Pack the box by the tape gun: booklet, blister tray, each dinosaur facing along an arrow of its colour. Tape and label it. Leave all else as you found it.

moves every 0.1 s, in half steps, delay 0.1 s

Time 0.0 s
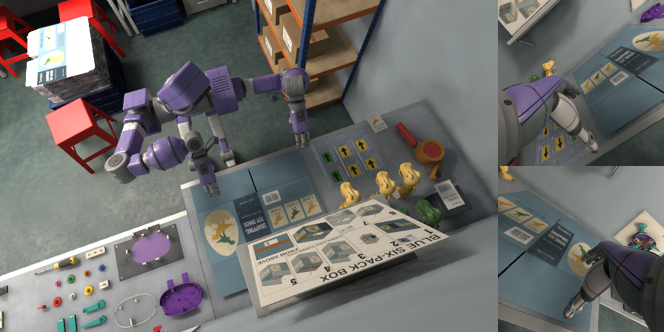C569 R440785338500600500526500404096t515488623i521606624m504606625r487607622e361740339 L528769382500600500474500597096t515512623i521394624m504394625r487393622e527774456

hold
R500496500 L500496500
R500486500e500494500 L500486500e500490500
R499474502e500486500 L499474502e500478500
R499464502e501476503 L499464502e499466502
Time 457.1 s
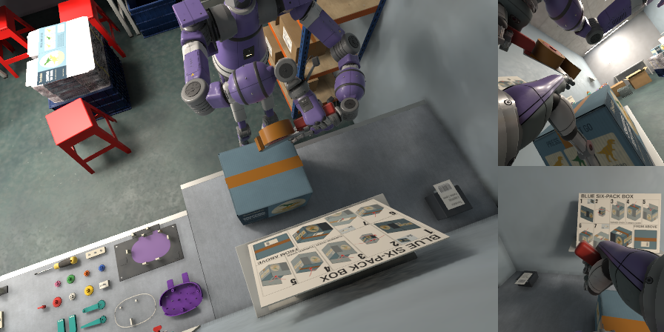C569 R545704359556583495514484402000t503551612i520542565m505540564r491536561e445692381 L530758373437571469562570536096t515537606i521370607m504370608r488369605e583741466

R380494507518490541500e426472503 L519486486506488492500
R380498507518488541500e431478507 L519488486507488490500
R383498506517488540500e436480510 L522484486507488490500
R384512504515488539500e436492510 L522488486507486490500
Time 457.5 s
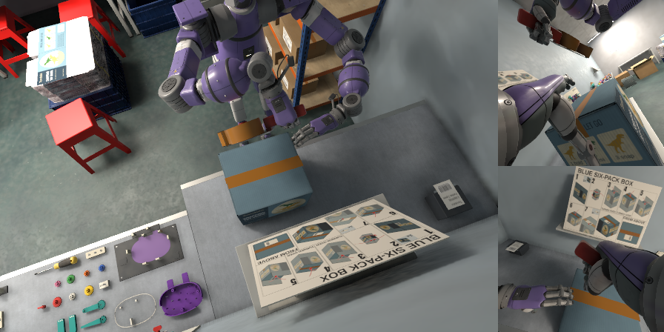C569 R519704362532594510524502403000t503551612i520542565m505540564r491536561e428687381 L535755369445577467563564545096t515537606i521370607m504370608r488369605e586736466

R391526504513486535500e435504512 L523486484507486490500
R394542504512484529500e431516514 L526484483508484488500
R401554504509482526500e428524517 L526484483508484488500
R401566504509482526500e429530520 L527486482508484488500
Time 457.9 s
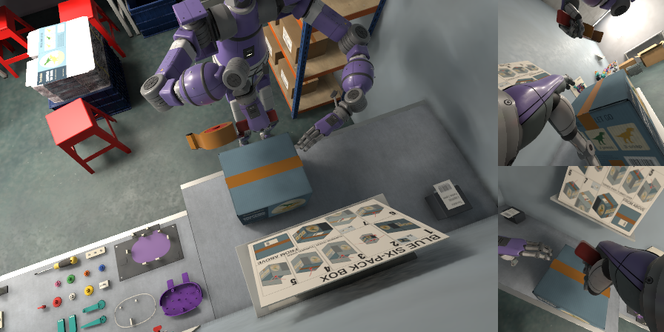C569 R494712363511597521533517407000t503551612i520542565m505540564r491536561e413688384 L541753366456583466562556555096t515537606i521370607m504370608r488369605e589730466

R403566505508482524500e427528526 L525482481508484488500
R402568507508482524500 L528480480509482487500
R405566506507482522500 L527480482509484487500
R405566506507482522500 L527482482508484488500
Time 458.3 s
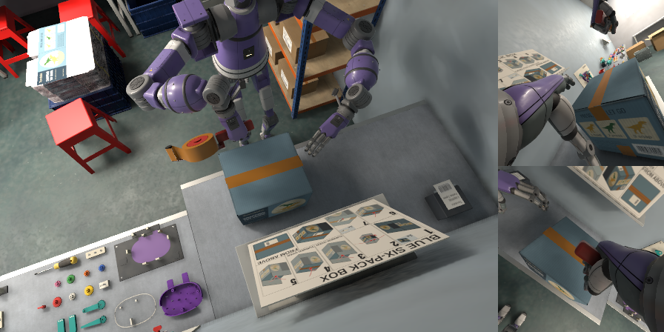C569 R472727365493596528542529414000t503551612i520542565m505540564r491536561e397695390 L547749361468589467559546566096t515537606i521370607m504370608r488369605e591723464

R405568506507482522500 L527484482508482488500
R405568506507480522500 L528484480509482487500
R405568506507480522500 L525484481511484488500
R409568507506476523500 L525484481509486489500e497462483
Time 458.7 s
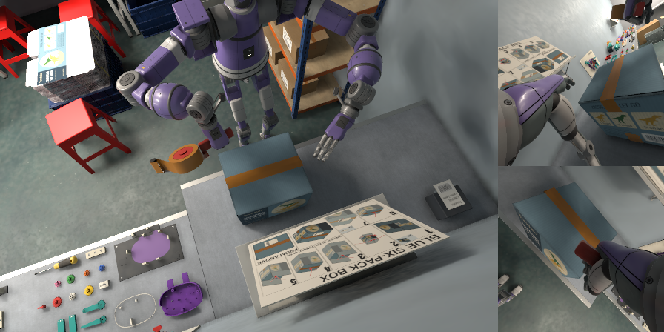C569 R450742366476591533549541423000t503551612i520542565m505540564r491536561e383700399 L553746357481593470554536576096t515537606i521370607m504370608r488369605e592715462

R409574507508468524500 L525484481508484488500e497464483
R413578507511462524500 L524484482506484487500e496470485
R415584508514456526500 L523488484508486488500e494476484
R418582508514454526500 L523484484507488490500e492476483
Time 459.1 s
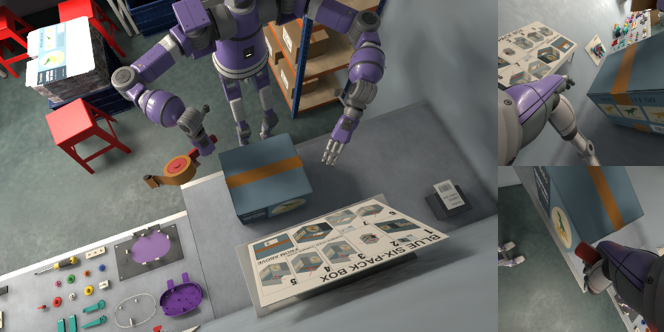C569 R429759368453582532559556442000t503551612i520542565m505540564r491536561e376703406 L559742353492596474547527584096t515537606i521370607m504370608r488369605e591708458

R420584509514452526500 L523488484507486490500
R416584511514450526500 L523486484507486490500
R417584512513452523500 L521486483507486490500
R417586512513452523500 L521486483507486490500
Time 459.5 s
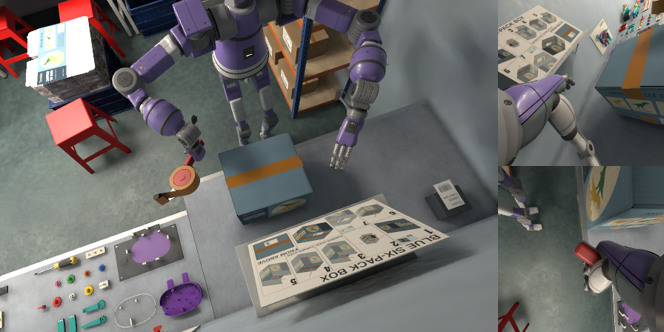C569 R410778370429567521562574474000t503551612i520542565m505540564r491536561e374707409 L564740350501598479540519590096t515537606i521370607m504370608r488369605e589703454

R418582510512452522500 L520488484507488490500
R424578509512456522500 L520488484507488490500
R431568509509460518500 L519490486506490492500
R450550507507470512500 L514492490504492493500
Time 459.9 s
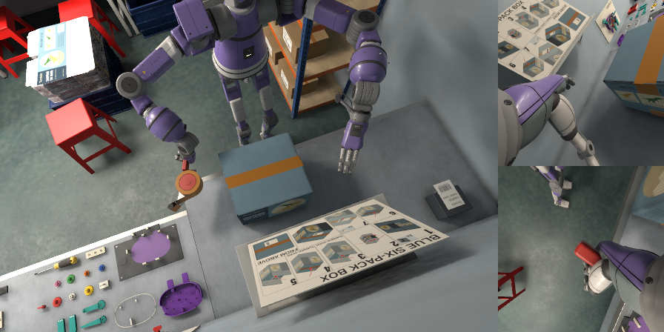C569 R392795371414552502552585504000t502551612i520542565m505540564r491536561e374711409 L569737346510598484532512594096t515537606i521370607m504370608r488369605e586699449

R468532505503480507500 L508494496503494495500
R486514503499490502500 L504496498
R496502502
L502500501
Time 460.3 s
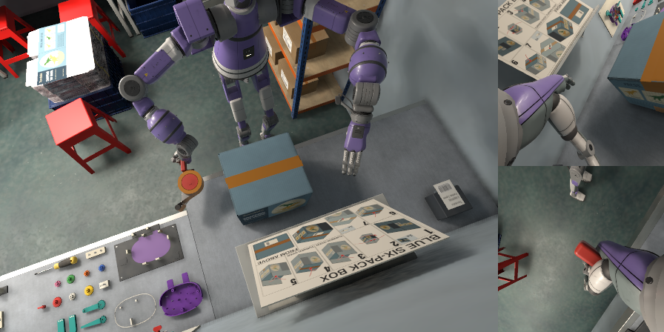C569 R385802372412547493545588515000t502551612i520542565m505540564r491536561e375714409 L571736345513598487529509595096t515537606i521370607m504370608r488369605e584697447

R500498500495500497500
R502498501494500494500 L500500500
hold
hold
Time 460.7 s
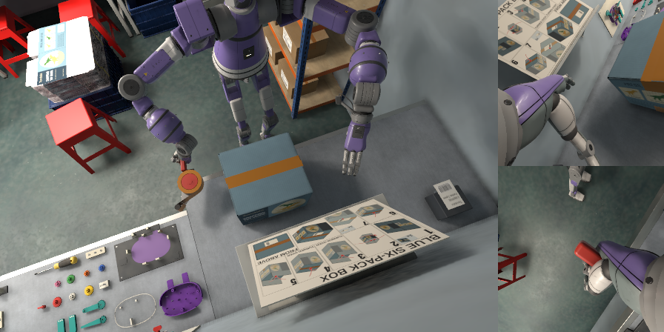C569 R385801372413548492547587514000t502551612i520542565m505540564r491536561e374714410 L571736345513598487529509595096t515537606i521370607m504370608r488369605e584697447

R502510497496500495500e504496493
R503526495496502495500e511504488
R506542494496502495500
R506554494496502495500
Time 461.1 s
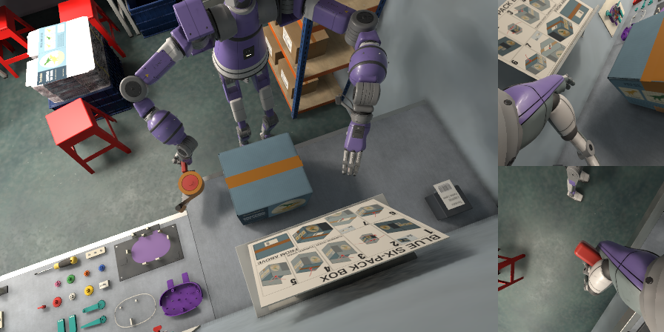C569 R386806371413549493548587513000t502551612i520542565m505540564r491536561e376714408 L571736345513598487529509595096t515537606i521370607m504370608r488369605e584697447

R507558493496502495500
R507560493497502493500
R506550494
R502536497
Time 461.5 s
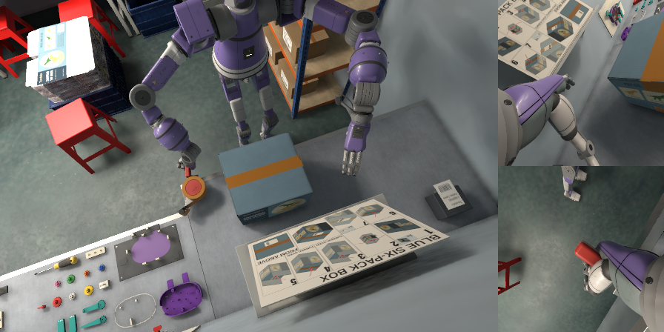C569 R387819370414550495549586513000t502551612i520542565m505540564r491536561e381720404 L571736345513598487529509595096t515537606i521370607m504370608r488369605e584697447

R501524498
R500518500
R502510501
R500504500
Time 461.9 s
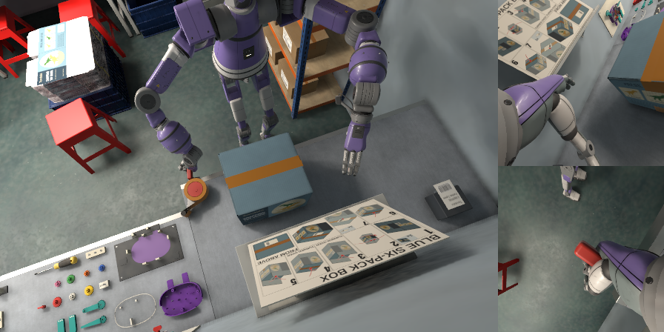C569 R387824370414550494550586513000t502551612i520542565m505540564r491536561e384724403 L571736345513598487529509595096t515537606i521370607m504370608r488369605e584697447

hold
hold
hold
R500500500502502501500t502509497i500500499m500500499r500501499
Rt501500500m500500499r500500499
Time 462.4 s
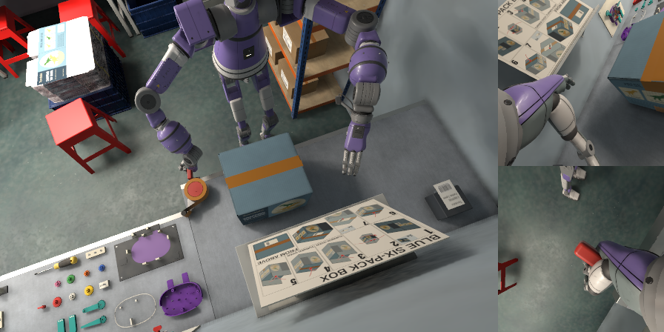C569 R387825370414551494550586512000t502551612i520542565m505540564r491536561e384725403 L571736345513598487529509595096t515537606i521370607m504370608r488369605e584697447

R500498500499500497500t500499500i500500499m500501500r500501500
R500498500i500500499m500501500
Rt500502499i500501499m500502500r500501500
Rt500500501i500500502m500501504r499500503
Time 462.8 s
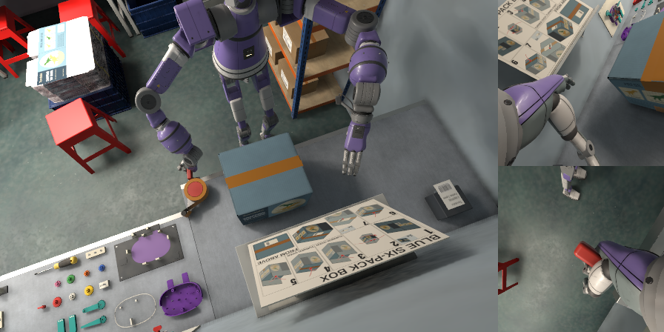C569 R387825370414550494549586512000t502545613i520542567m505540565r491536563e385725403 L571736345513598487529509595096t515537606i521370607m504370608r488369605e584697447

Rt504481507i501504534m500512538r498509536
Rt509464511i503535556m499537555r496545556
Rt514452507i502558548m499541547r496570546
Rt513456501i499565519m499539523r498557521
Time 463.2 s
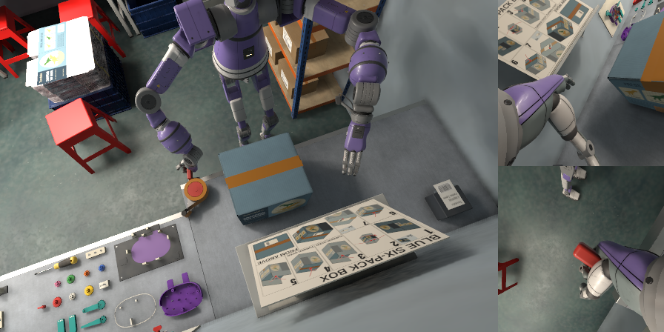C569 R387825370414550494549586512005t505528621i521546602m505549602r489545599e385725403 L571736345513598487529509595096t515537606i521370607m504370608r488369605e584697447

Rt506476498i496537501m499530506r503530503
Rt500486496i498516497m500526500r501510500e495512511
Rt498489495i500508496m500522497r501513496e491522518
Rt500485492i500512492m500522492r500517491e491524521
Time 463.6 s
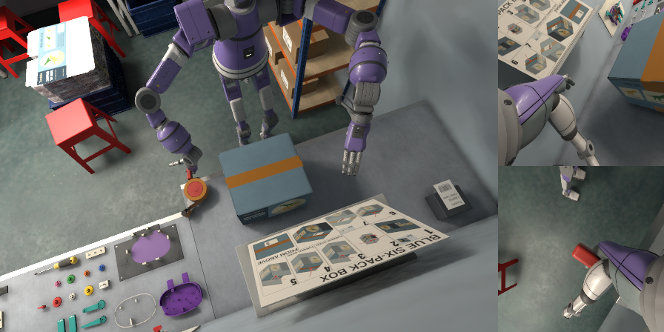C569 R388824369414551494550586512096t516487622i521609623m504597625r487604621e384726404 L571736345513598487529509595096t515537606i521370607m504370608r488369605e584697447

Rt501484489i500514489m500522488r500517490e491524521
Rt499486488i500515488m500520487r500515489e492520519
Rt499492492m500512491r500510491e494524520
Rt500496496m500506495r500507494e496526521
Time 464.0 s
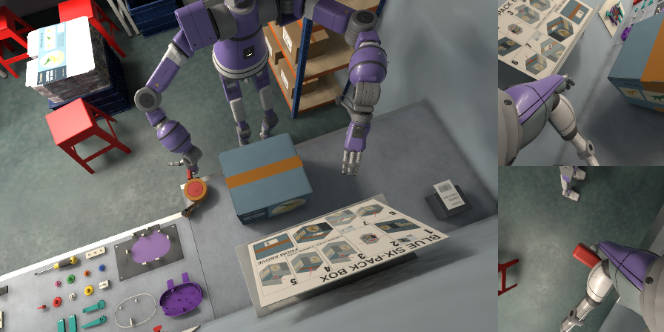C569 R387825370414551495550586512096t516468611i521624611m504625613r487624610e382730408 L571736345513598487529509595096t515537606i521370607m504370608r488369605e584697447

Rt500499498e497528522
Rt500499499e499528523
Re499530523
Re502530523
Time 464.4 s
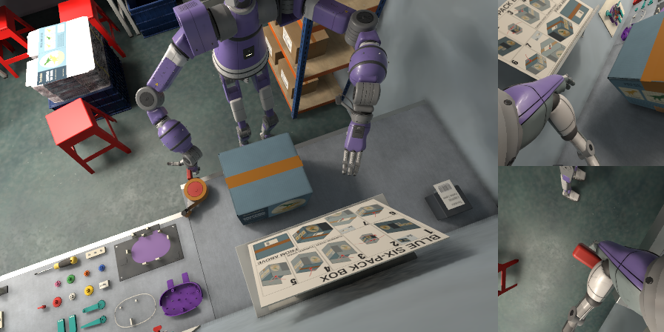C569 R387825370414551495550586512096t515464606i521630607m504630608r487631604e381736413 L571736345513598487529509595096t515537606i521370607m504370608r488369605e584697447

Re503532524
Re507534526
Re510536528
Re513538528
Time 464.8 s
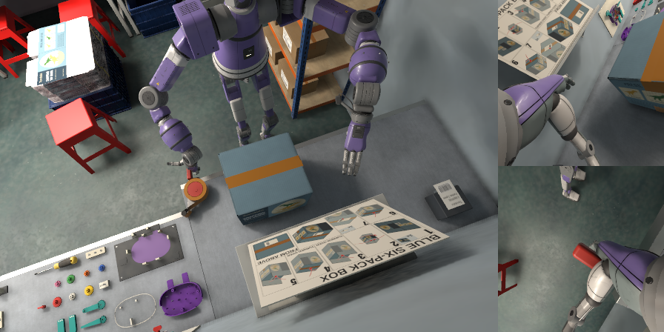C569 R387825370414551495550586512096t515464606i521630607m504630608r487631604e382743419 L571736345513598487529509595096t515537606i521370607m504370608r488369605e584697447

Re513534523
hold
hold
hold
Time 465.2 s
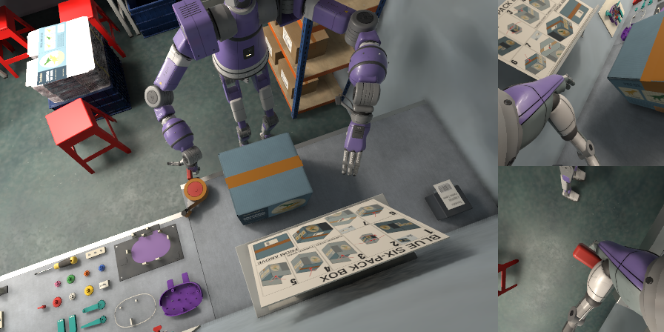C569 R387825370414551495550586512096t515464606i521630607m504630608r487631604e384749424 L571736345513598487529509595096t515537606i521370607m504370608r488369605e584697447

hold
R507498500
R516498501
R528498504
R540494505
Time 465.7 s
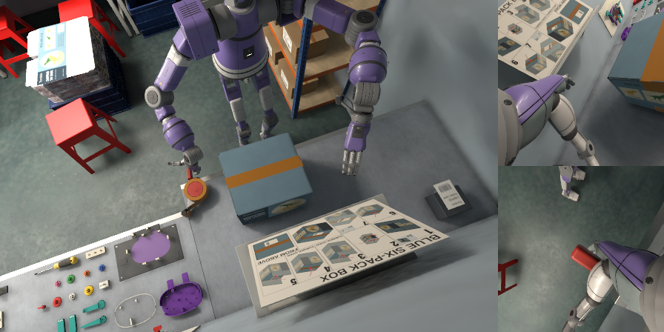C569 R389824370414551494550586512096t515464606i521630607m504630608r487631604e384750424 L571736345513598487529509595096t515537606i521370607m504370608r488369605e584697447

R544484506
R542470509
R533448512
R519426511499502497500 L499502502498498499500
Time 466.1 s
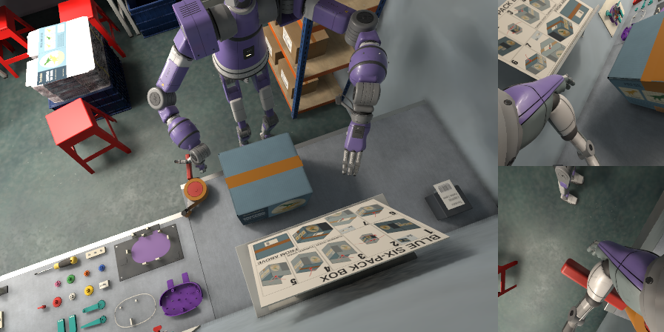C569 R398821371414551494550586512096t515464606i521630607m504630608r487631604e386751423 L571736345513598487529509595096t515537606i521370607m504370608r488369605e584697447

R513406502497506491500 L499510502496494499500
R513392492493508481500 L498518503493492500500
R517386475492512473500e472462496 L498526503488488499500
R522388464489516466500e481466489 L497532505486484500500
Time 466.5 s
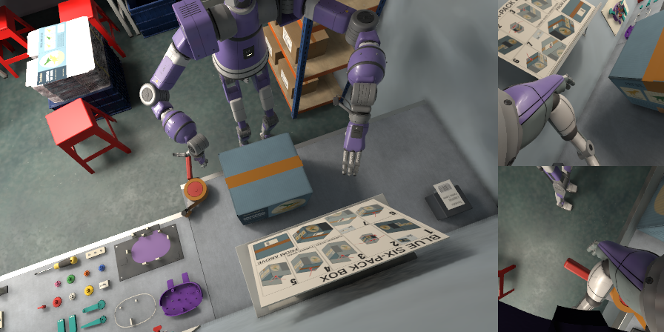C569 R402801372418557495557582508096t515464606i521630607m504631608r487631604e380743422 L571738345514598484525512596096t515537606i521370607m504370608r488369605e585698449

R527386456488518461500e479450481 L497536508486482500500e516514523
R527390456488518461500e484452480 L502530511486482500500
R527390456488518461500e486450481 L512522515486482503500
R527392456488518461500e491456482 L518524519488482504500
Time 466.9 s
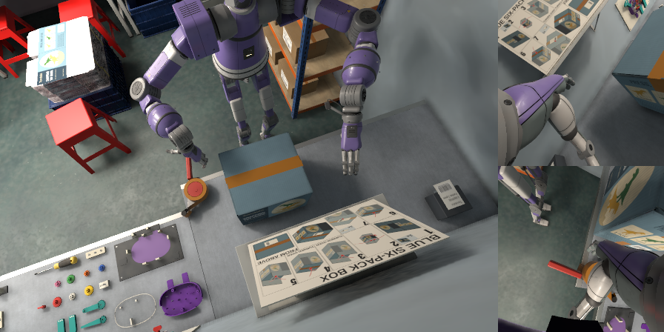C569 R408777363437578498578563493096t515464606i521630607m504631608r487631604e375734419 L571744347517595475513523597096t515537606i521370607m504370608r488369605e588701453

R528390454486518459500 L525516524487482501500
R527392456486518459500 L530514527487482501500
R528392458485518461500 L532512528489480502500
R528394458487518462500 L533510527489482502500
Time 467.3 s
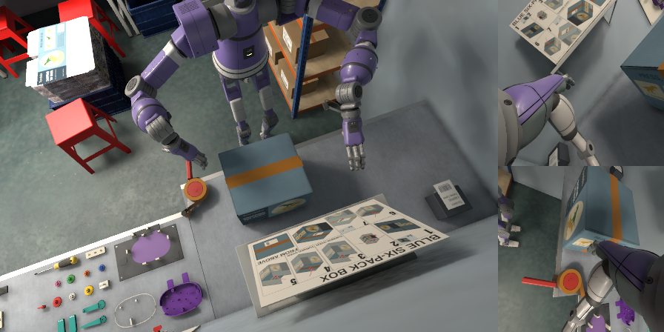C569 R416753353463593496591535477096t515464606i521630607m504631608r487631604e375727415 L576749352519593469499532595096t515537606i521370607m504370608r488369605e592706460

R527392456486518459500 L536510529489482502500
R526394457486518459500 L538508533489480502500
R527396460485516461500 L538504533489482502500
R528398458487516462500 L540502534489482502500
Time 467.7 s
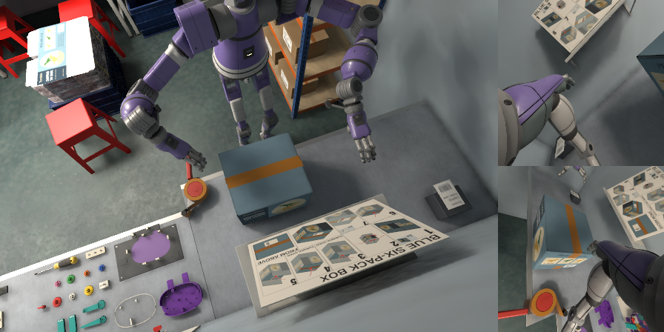C569 R423730344492599489592504462096t515464606i521630607m504631608r487631604e379724409 L584750358522590464484540590096t515537606i521370607m504370608r488369605e595711468

R526406462487516465500 L538502533490484501500e513504535
R522416467488514468500 L534502528492486502500
R514440476492510476500 L524500521494488501500
R509458482494508484500 L517498514494492501500
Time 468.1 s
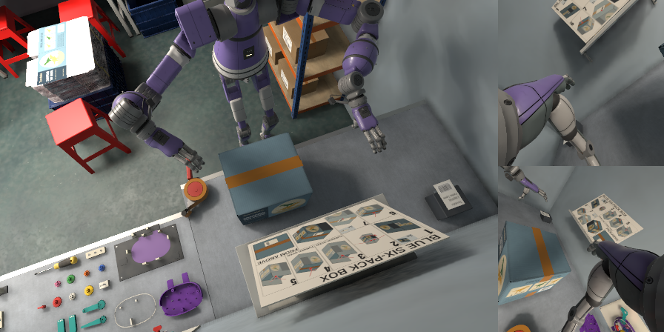C569 R429709335516596479585476453096t515464606i521630607m504631608r487631604e384721402 L592751365526588460473546584096t515537606i521370607m504370608r488369605e598713476

R506484492
R501496498498500499500
R500500500 L500500500
hold
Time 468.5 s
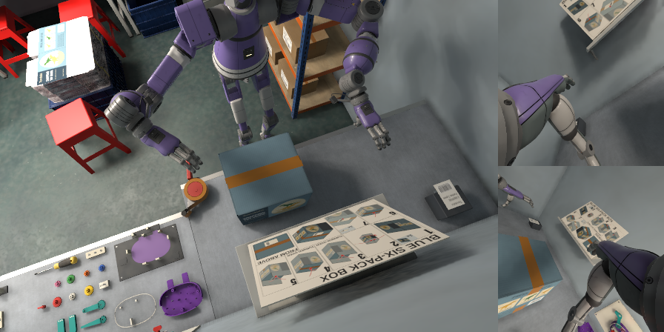C569 R431703333522594476581468451096t515464606i521630607m504631608r487631604e386720400 L594751366527587459470548582096t515537606i521370607m504370608r488369605e598713478

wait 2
B501501500
B504505499
B508510498
B512516498
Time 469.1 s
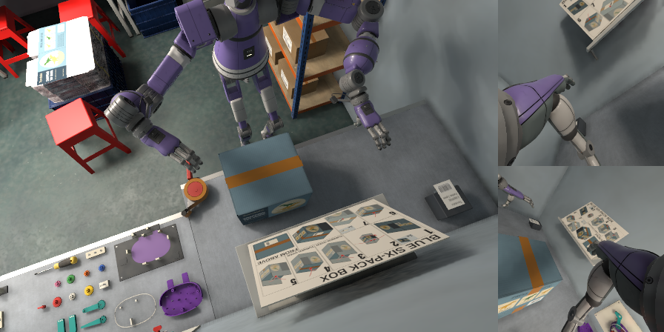C569 R431703333523594476581468451096t515464606i521630607m504631608r487631604e387720400 L595750366527587459470548582096t515537606i521370607m504370608r488369605e599713478

B516521497
B520525496
B523528496
B526531495
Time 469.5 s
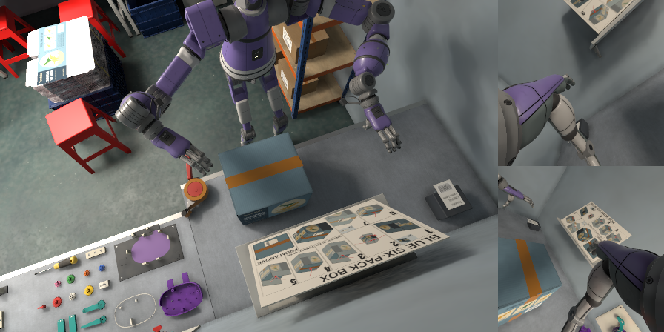C569 R441703331522594476581468450096t515464606i521630607m504631608r487631604e397720398 L605751362526587458471548583096t515537606i521370607m504370608r488369605e610713474

B527533495
B528535495
B528535495
B529536494
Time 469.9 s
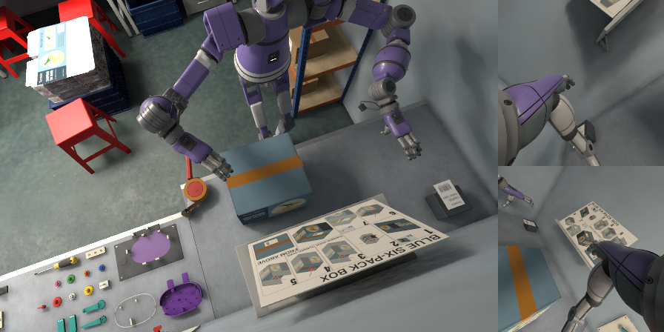C569 R457703326522594476580468449096t515464606i521630607m504631608r487631604e413720394 L621751355526587458472548583096t515537606i521370607m504370608r488369605e628713467

B528535494
B527534495
B525530495
B522527496
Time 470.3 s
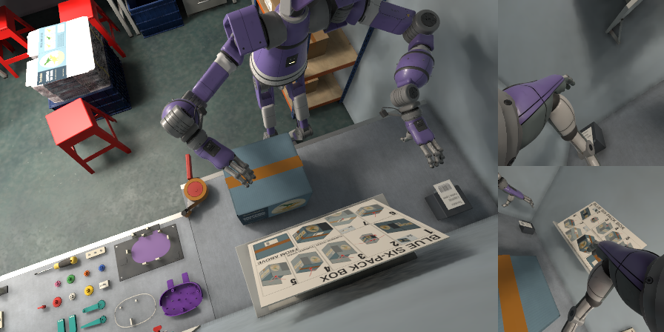C569 R473703321521594475579468447096t515464606i521630607m504631608r487631604e431720390 L638751347525587458473548583096t515537606i521370607m504370608r488369605e647713459

B519524496
B515519497
B512514498
B508509499
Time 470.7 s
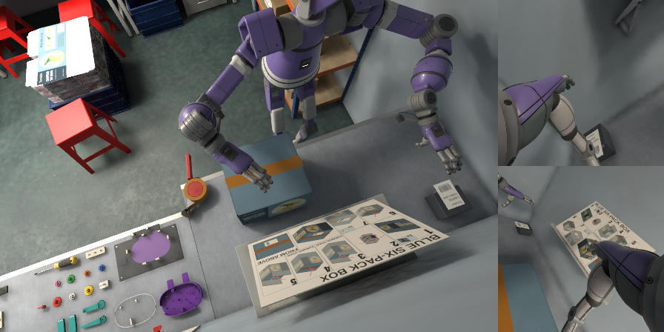C569 R485703317521595475578469447096t515464606i521630607m504631608r487631604e443720387 L650751342524587457474548584096t515537606i521370607m504370608r488369605e659713453

B503504499
hold
hold
hold
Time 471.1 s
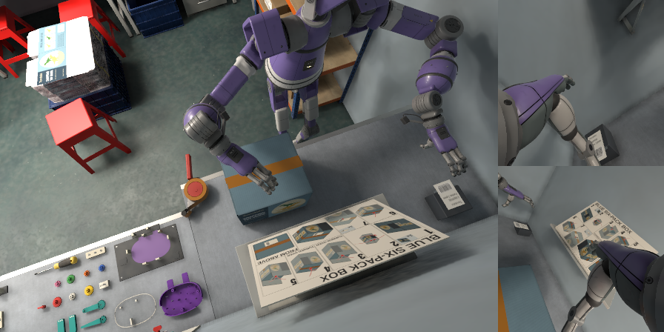C569 R487703316521595475578468446096t515464606i521630607m504631608r487631604e446720386 L652751340524587457475548584096t515537606i521370607m504370608r488369605e662713452

hold
hold
R501514498502500501500e498508499 L500516500502500501500e500528500
R501534496e495524497 L498538499e500570500
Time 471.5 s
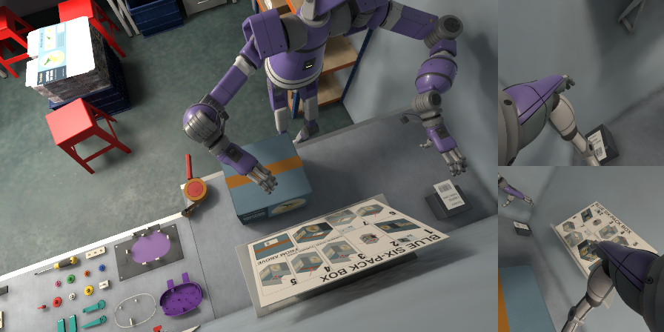C569 R487703316521594475578468446096t515464606i521630607m504631608r487631604e446720386 L652751340524587457475548584096t515537606i521370607m504370608r488369605e662713452

R502552494504500501500e491542496 L500558500504500501500e500602500
R502554497e488548497 L502556501e499610502
R501548503e487550501 L500548500e496602502
R498538503e488544499 L500536500e497584501
